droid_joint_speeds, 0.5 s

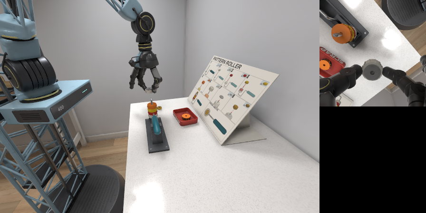R joints 29 19 46 125 -19 43 -114, 548 96 155, 0 0 -100, -81 59 0, 38, tips 0 -33 175, 30 99 174, 0 29 178, -30 99 174. Torso joints 545. Base. Camera 649 -580 404, -7 88 -47, 100 5 -6

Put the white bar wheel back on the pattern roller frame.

[0.30, -0.10, 0.01, -0.13, 0.15, 0.19, -0.42, 0.85, 0.000, 0.000, 0.000, 0.000, -0.007, 0.002, 0.000, 0.000, 0.000, 0.000, -0.005, 0.003, 0.000, 0.000, 0.000, 0.000]
